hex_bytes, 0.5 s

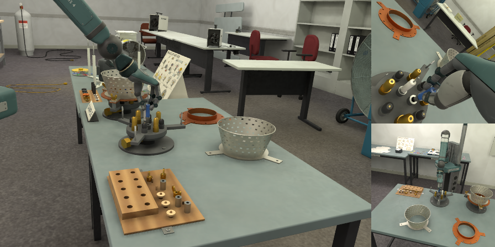R -115 317 1093, 6 100 2, 92 -6 39, 5, tips 15 35 124, 24 53 125, 6 57 125. Base. Camera 459, 2 32 95, 100 -5 0

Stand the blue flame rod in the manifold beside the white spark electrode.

8108098BC8037AF77EFFF800800800800800800800800800800800800
